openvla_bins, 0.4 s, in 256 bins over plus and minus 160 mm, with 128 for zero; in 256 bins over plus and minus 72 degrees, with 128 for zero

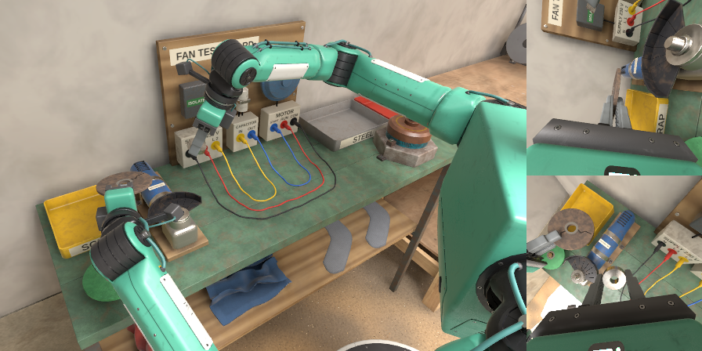R -147 -71 827, -45 69 57, 13 -58 80, 40. L -285 35 762, -30 -41 86, 1 90 43, 6. Camera 656, 6 -79 -61

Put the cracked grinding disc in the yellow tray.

128 128 128 128 128 128 66 69 121 150 104 129 118 1
